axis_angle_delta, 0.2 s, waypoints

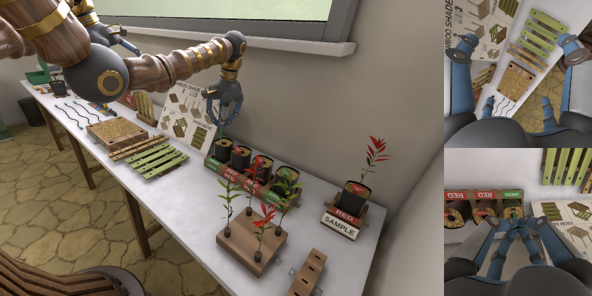R 721 -136 214, -1 16 -99, 70 70 11, 3, tips 0 -12 178, 11 -1 178, -1 11 178, -12 0 178. L 519 204 367, 32 -3 -95, -31 -95 -8, 195, tips 0 110 179, 110 0 179, 0 -110 179, -110 0 179. Base. Camera 157 -636 561, 64 56 -53, 67 -74 2

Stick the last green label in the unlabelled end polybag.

right position: 0.0 -0.1 -0.9; rotation: 0.92 -0.30 0.23 0.4; gripper: 0.0; thumb: 0.0 1.1 -0.6; index: -1.5 0.4 -1.0; middle: 0.3 -1.5 -1.0; ring: 1.5 -0.6 -0.9
left position: 0.0 0.0 0.0
base: 0.0 0.0 0.0
